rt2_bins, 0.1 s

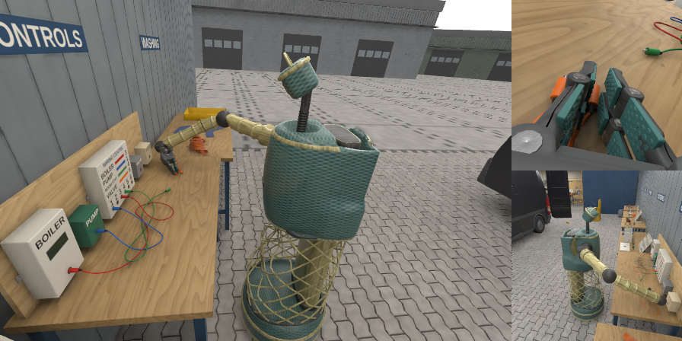R 736 -382 31, -55 75 -38, 81 59 0, 14. Base. Camera 321 960 753, -7 -88 -47, -100 5 6

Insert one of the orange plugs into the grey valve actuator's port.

0 123 128 135 129 129 119 255 128 128 128
